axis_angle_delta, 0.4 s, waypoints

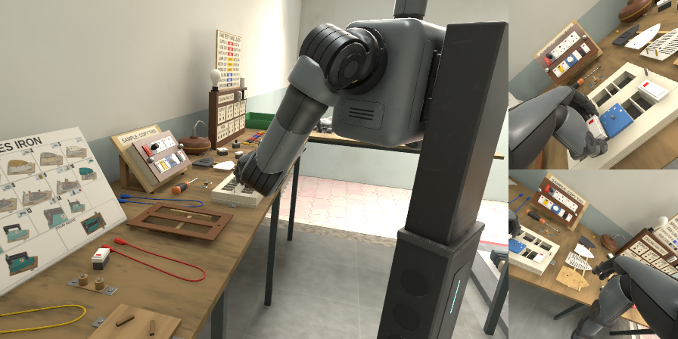R 540 -302 231, -2 0 -100, 94 34 -2, 96, tips 17 -13 122, 29 106 123, 6 107 125, -18 107 121. L 518 16 64, 1 -2 -100, -87 -49 0, 40, tips 17 -14 124, 26 -71 125, 6 -70 125, -14 -43 57. Base. Camera -320 778 463, 70 -65 -30, -67 -74 6

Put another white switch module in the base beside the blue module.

right position: 0.0 0.0 0.0; thumb: 0.0 0.0 0.0; index: 0.0 0.0 0.0; middle: 0.0 0.0 0.0; ring: 0.0 0.0 0.0
left position: -0.1 0.0 -0.8; rotation: 0.76 0.58 0.30 0.1; gripper: 4.4; thumb: 0.0 0.3 0.0; index: 0.0 -0.3 0.0; middle: 0.0 -0.3 0.0; ring: 0.0 0.0 0.0
base: 0.0 0.0 0.0
